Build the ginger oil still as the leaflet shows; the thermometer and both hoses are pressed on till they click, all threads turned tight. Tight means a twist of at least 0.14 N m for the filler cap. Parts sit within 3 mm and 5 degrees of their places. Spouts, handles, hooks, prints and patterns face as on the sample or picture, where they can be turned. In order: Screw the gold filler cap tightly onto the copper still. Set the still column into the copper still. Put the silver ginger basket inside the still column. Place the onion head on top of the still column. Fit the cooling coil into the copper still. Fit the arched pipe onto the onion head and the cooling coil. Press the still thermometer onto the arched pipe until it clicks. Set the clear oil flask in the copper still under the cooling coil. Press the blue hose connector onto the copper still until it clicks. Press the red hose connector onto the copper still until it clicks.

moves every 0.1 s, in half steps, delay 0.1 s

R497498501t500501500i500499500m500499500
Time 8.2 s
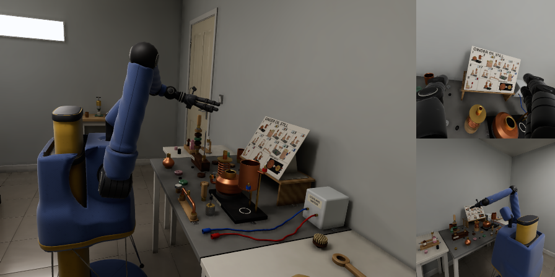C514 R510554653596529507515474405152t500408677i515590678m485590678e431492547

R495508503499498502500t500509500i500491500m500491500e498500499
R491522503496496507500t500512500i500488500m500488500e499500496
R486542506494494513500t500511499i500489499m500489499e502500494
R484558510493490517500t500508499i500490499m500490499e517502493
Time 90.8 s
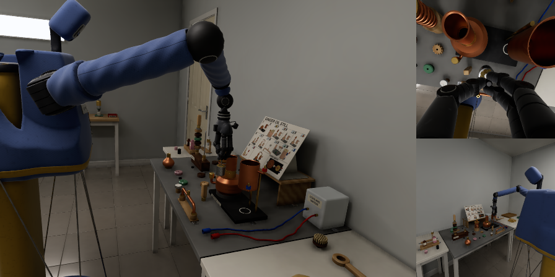C514 R523597567502600499548498412000t500490676i515511678m485505677e493480467

R522406551498490499500e474424561
R523406553499490497500e477440558
R525414554499490497500
R529438566499486497500
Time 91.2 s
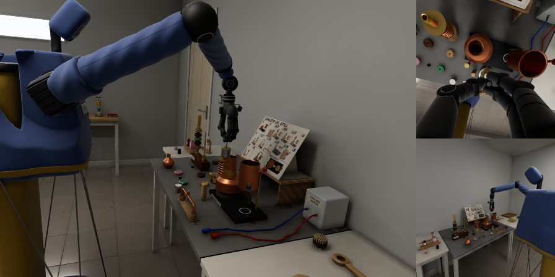C514 R528578578503600498555497416000t500490676i515511678m485505677e488465479

R535468576499484497500
R532504571497486497500
R525528554499490497500
R512538529501494498500
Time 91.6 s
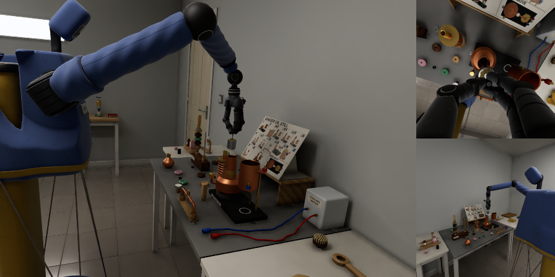C514 R536574592504600497563495423000t500490676i515511678m485505677e486462496

R503530509
R497518501
Rt500503499i500496499m500499500
hold
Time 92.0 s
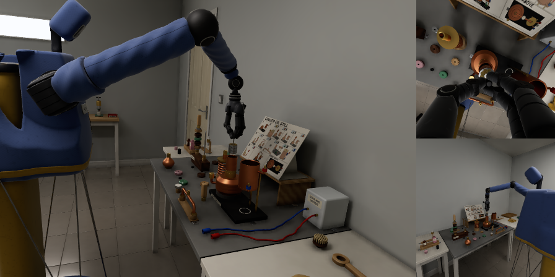C514 R537580594504600497564495424000t500490676i515511678m485505677e488466500

R497498503
hold
hold
hold
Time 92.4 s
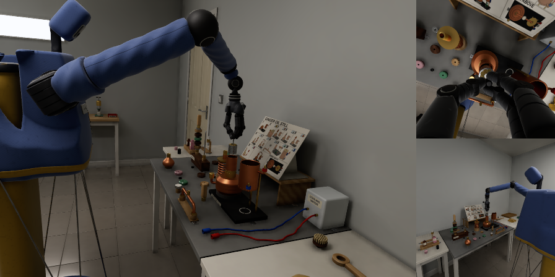C514 R537580595505600497564495424000t500489676i515511678m485505677e489466501

hold
R496508501499500497500
R496520501
R497526501499498497500
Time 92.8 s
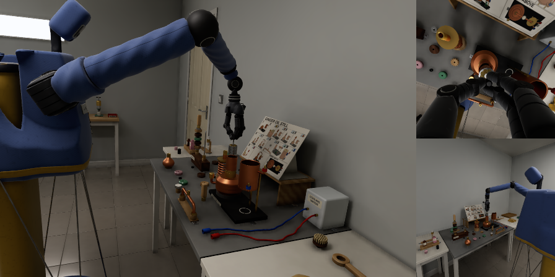C514 R537582595505600497564494424000t500489676i515511678m485505677e489466501

R498526499
R496532501
R496538501
R497546501
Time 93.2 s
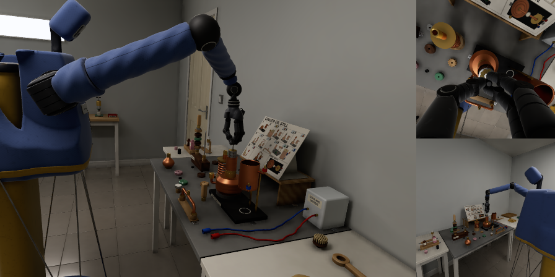C514 R537589594506600496565493424000t500489676i515511678m485505677e490470501

R497548501e513530511
R497544501
R497532503
R496524501
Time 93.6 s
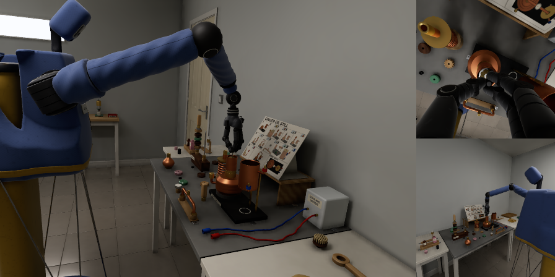C514 R537598595506600496565493424000t500489676i515511678m485505677e493475502

R496518499
R498508499
R497500501
hold
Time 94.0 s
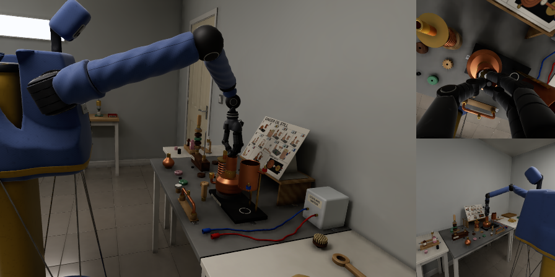C514 R537603594506600496565493424000t500489676i515511678m485505677e494478502

hold
Rt500501499i500498499m500501500
Rt500493500i500506499m500510501
Rt500484501i500514500m500519501
Rt500482501i500516500m500521501
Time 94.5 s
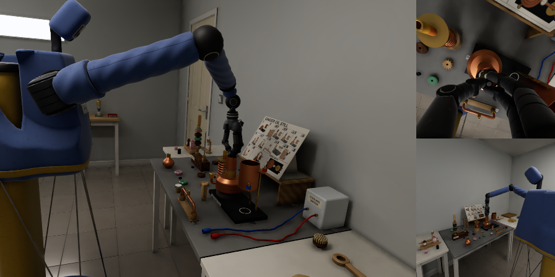C514 R537603594506600497565493424000t500488676i515513678m485507677e494478502

Ri500514500m500519500
Ri500507500m500509500
Ri500502500m500503500
hold
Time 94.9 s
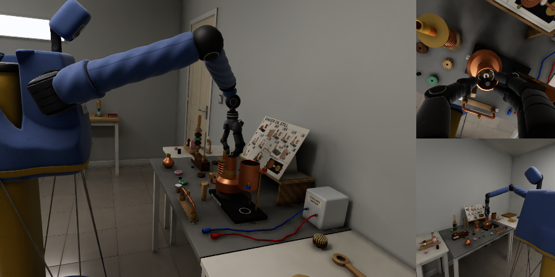C514 R537603594506600497565493424036t500471677i515529678m485529678e494478502

R497492501m500499500
R497482503
R495466503
R493454502
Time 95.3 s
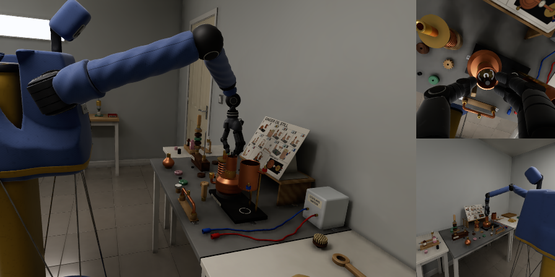C514 R537600595506600497565493424036t500470677i515529678m485529678e494477502

R493452502
R495456503
R497470503
R497486503
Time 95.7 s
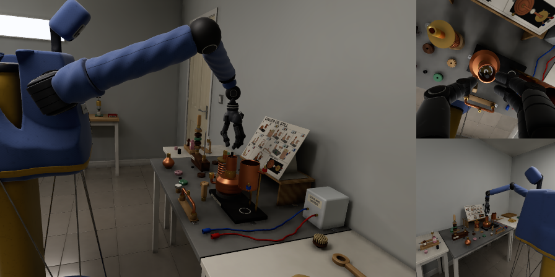C514 R537591595506600497565493424036t500470677i515529678m485529678e491472501

hold
hold
R482494511503500499500t500496500i500504500m500504500
R465488525506496495500t500487500i500512500m500512500
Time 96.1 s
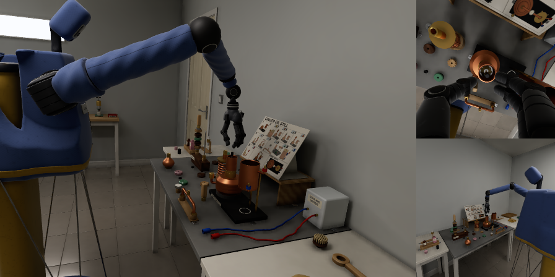C514 R536591595506600497565493424036t500470677i515529678m485529678e491471501

R446482539511494493500t500480500i500520500m500520500
R432480550515492492500t500475500i500525500m500525500e497492484
R421482559518490489500t500479500i500522500m500522500
R415488563518488489500
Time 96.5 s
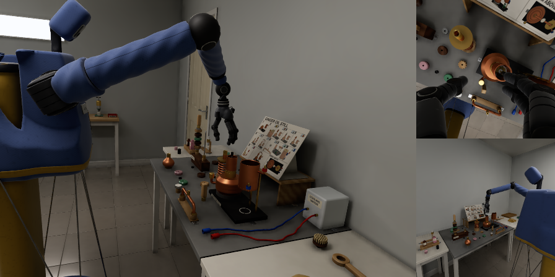C514 R527588603511599504568496426075t500450677i515548678m485548678e490469499

R410502566520488490500
R412514565520490490500
R415528563520490490500
R417536562518490489500e514532521
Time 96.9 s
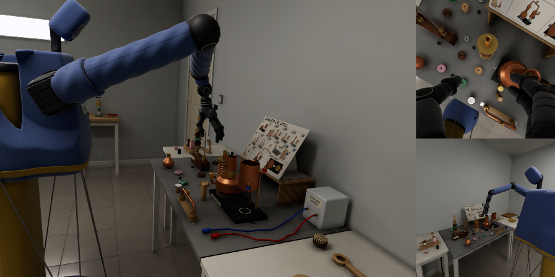C514 R507589619520596521574499433101t500438677i515561678m485561678e491470499

R419548558518490489500e514534530
R421554559518490491500e516544535
R421556557518490491500e518550537
R424556556518490491500e516552543
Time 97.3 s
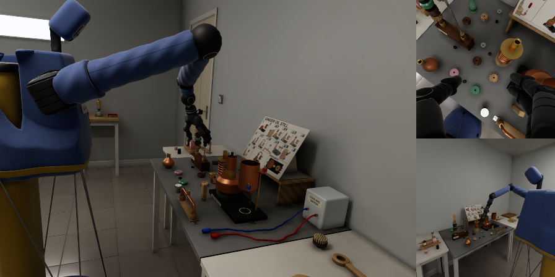C514 R492598630525591532578501438101t500438677i515561678m485561678e493476506

R424556556518490489500e514554548
R424556556518490489500e513562552
R424558556518490489500e510564556
R423558557518490491500
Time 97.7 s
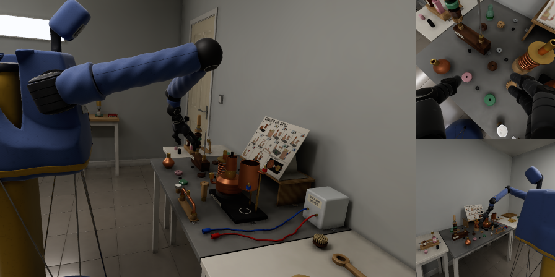C514 R474612644529583547583503445101t500438677i515561678m485561678e495486519

R423556557518490491500
R424556556518490489500
R424558554518490489500
R424558556518490489500e495582563
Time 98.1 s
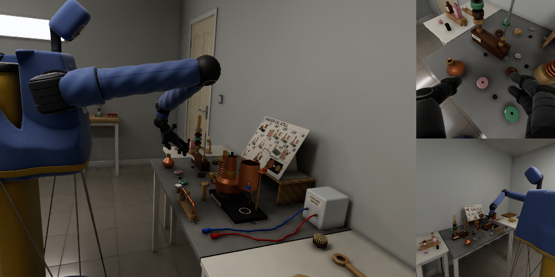C514 R458624657531575559587503451101t500438677i515561678m485561678e495501533

R423558557518490489500
R426556556516490488500
R434552550516490490500
R442544543513492492500
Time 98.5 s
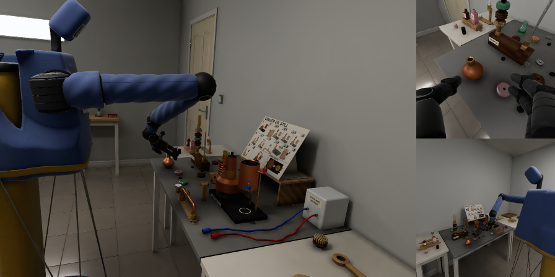C514 R442636669532564570591501458101t500438677i515561678m485561678e493517548

R456534532511494493500
R470522522508496496500
R486512512505496497500
R492504506
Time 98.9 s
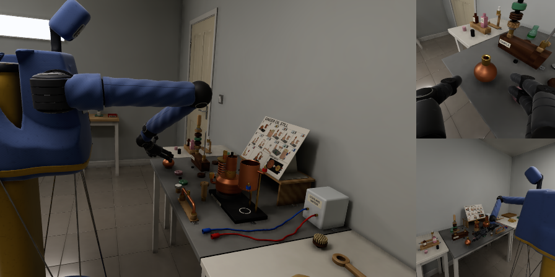C514 R434643675531558575592500461101t500438677i515561678m485561678e489527557

hold
hold
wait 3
R498500499
R498502499
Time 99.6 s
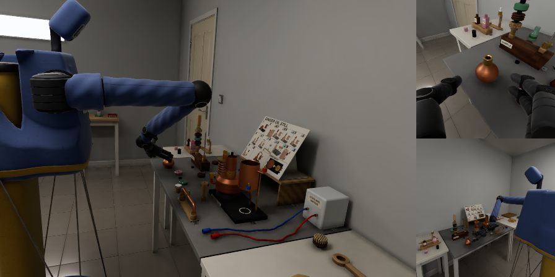C514 R434643676531558576593500462101t500438677i515561678m485561678e489526558

hold
hold
hold
R504510514
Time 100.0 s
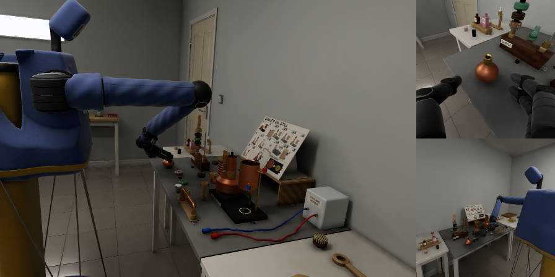C514 R434643676531558576593500462101t500438677i515561678m485561678e489527558

R512522529
R518534543
R521540553
R520540555
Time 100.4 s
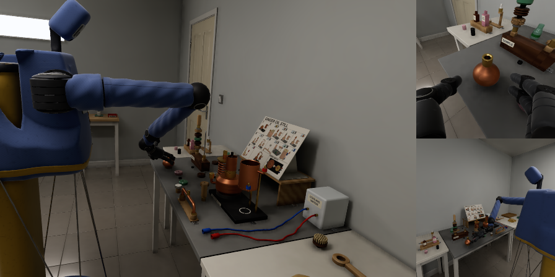C514 R437649683531558576593500462101t500438677i515561678m485561678e487529561

R518536550
R513528540
R511518526
R504508514
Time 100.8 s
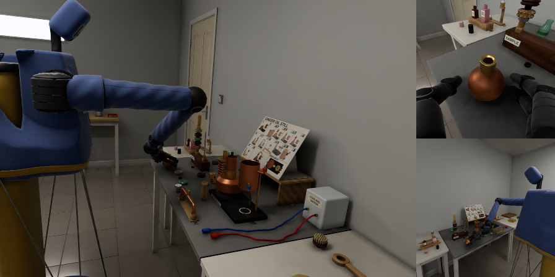C514 R441657692531558576593500462101t500438677i515561678m485561678e484534567

hold
hold
R498498499t500505500i500496500m500496500
Rt500513500i500488500m500488500
Rm500488500
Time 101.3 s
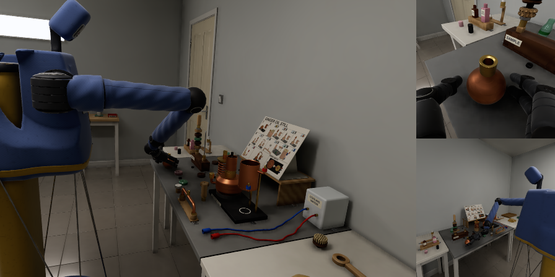C514 R442658694531558576593500462096t500440677i515559678m485559678e483535568

Ri500488500m500488500
Ri500488500m500488500
Rt500508499i500489500m500489500
Rt500500499i500500499m500501500
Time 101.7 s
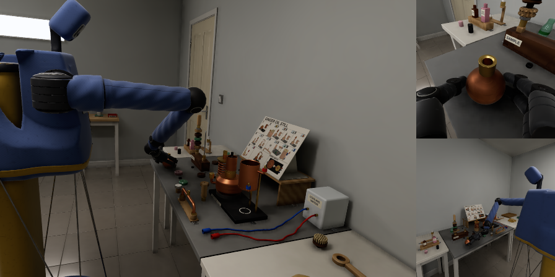C514 R442658694531558576593500462073t500450677i515545678m485545678e483535568

Rt500512498i500495499m500495499
Rt500522496i500486497m500487497
Rt500529494i500479496m500479496
R498494499t500527494
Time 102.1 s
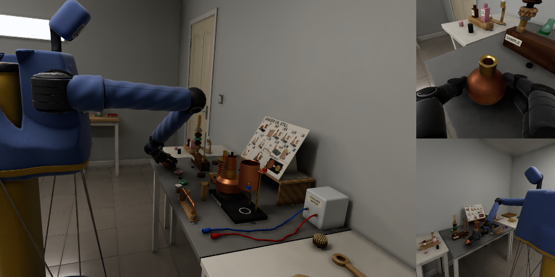C514 R442658694531558576593500462069t500453676i515545678m485545678e483535568

R498480499t500529494i500476496m500477496
R498464499
R497452501
R497450501
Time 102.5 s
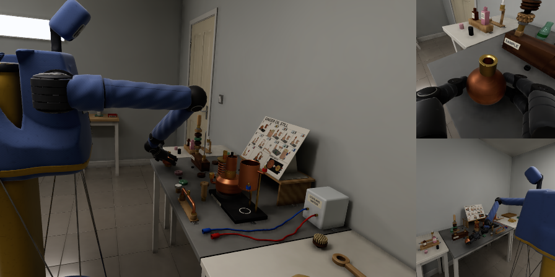C514 R442653693531558576593500462068t500453676i515545678m485544678e484533567

R498468499
R498488499
hold
hold
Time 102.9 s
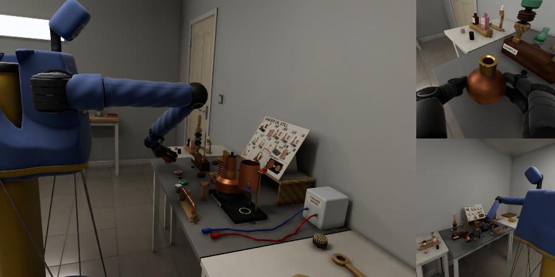C514 R442648693531558576593500462068t500453676i515545678m485544678e484529566

R510486488500502500500
R520474475500506500500
R535462461503508499500
R545452449503510499500
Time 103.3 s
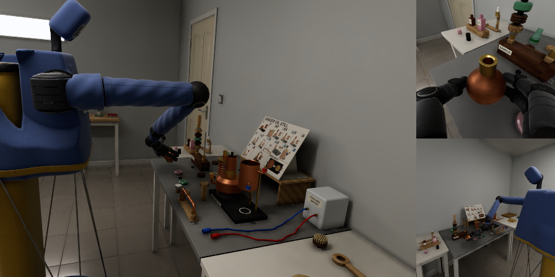C514 R444645691532558575592500460068t500453676i515545678m485544678e486528563

R554444442500512500500
R558440436500512500500
R560438435501512498500
R560438435501512498500
